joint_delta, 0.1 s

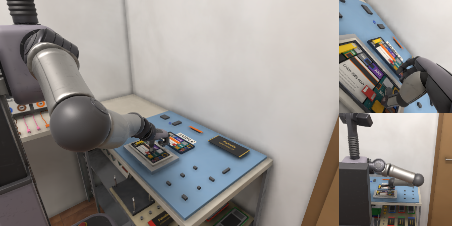R joints 142 105 -10 134 -3 40 -103, 350 -209 49, 15 8 -99, 99 7 15, 24, tips 14 14 92, 14 65 91, 6 36 62, -8 34 55. Torso joints 795. Base. Camera -28 -756 486, 56 72 -40, 78 -62 -2

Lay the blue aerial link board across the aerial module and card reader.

R435379549456465317483503t499498499i500501500m500500500r500500500 B500500500
